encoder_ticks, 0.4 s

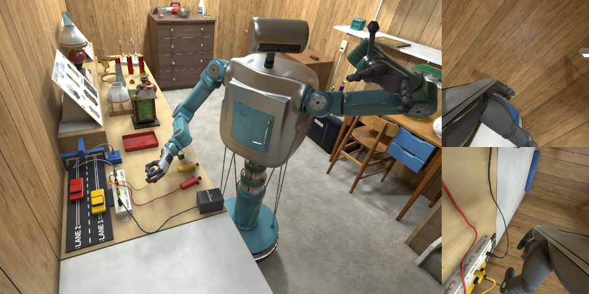R joints 23 32 -39 113 -19 -53 -11, 561 -214 127, 72 -53 -45, 63 77 10, 29, tips 16 17 107, 16 77 108, 6 44 74. L joints 34 109 24 129 63 -83 158, 410 422 658, 99 -14 -7, -13 -98 14, 96, tips 15 12 123, 21 -106 124, 4 -106 125. Torso joints 329. Base. Camera 1036 458 871, -67 -45 -59, -60 80 7
2307,2412,1601,3333,1829,1451,1921,29,16,17,107,16,77,108,6,44,74,2429,3288,2325,3518,2759,1099,3850,96,15,12,123,21,-106,124,4,-106,125,329,0,0,2048

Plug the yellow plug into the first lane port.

2332,2406,1599,3412,1864,1357,1879,29,16,17,107,16,77,108,6,44,74,2429,3288,2325,3518,2760,1099,3850,96,15,12,123,21,-106,124,4,-106,125,329,0,0,2048
